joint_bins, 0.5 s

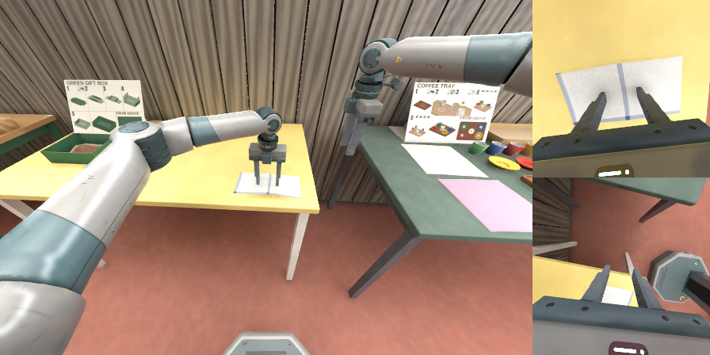R joints 119 38 -115 85 -67 86 -48, 666 -281 181, 0 0 -100, -100 0 0, 49. L joints 90 11 -91 77 90 -88 60, 669 -8 16, 0 0 -100, -11 -99 0, 67. Torso joints 555. Base. Head 0 41. Camera 140 -2 508, 75 0 -66, 0 -100 0

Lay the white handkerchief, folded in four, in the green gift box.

128 128 128 127 128 128 128 97 126 128 127 127 127 129 128 133 128 128 128 128 128 128
